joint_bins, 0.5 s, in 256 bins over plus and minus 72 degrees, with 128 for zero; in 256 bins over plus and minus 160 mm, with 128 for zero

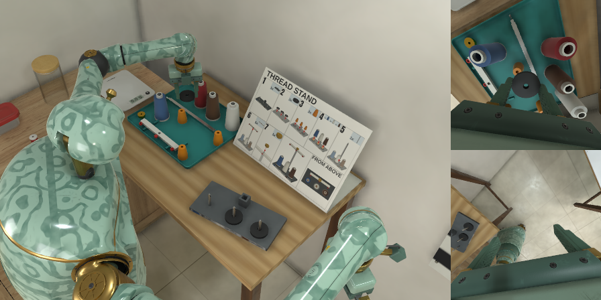R joints 119 50 -88 77 -136 142 153, 530 -355 326, 0 0 -100, 0 -100 0, 110. L joints 65 83 -55 88 123 -112 -59, 422 561 130, 0 0 -100, 99 -15 0, 53. Torso joints 310. Base. Camera 168 -726 1236, 20 65 -73, 96 -29 0

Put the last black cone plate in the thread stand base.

128 128 128 128 128 128 128 255 127 124 126 165 127 128 169 101 128 128 128 128
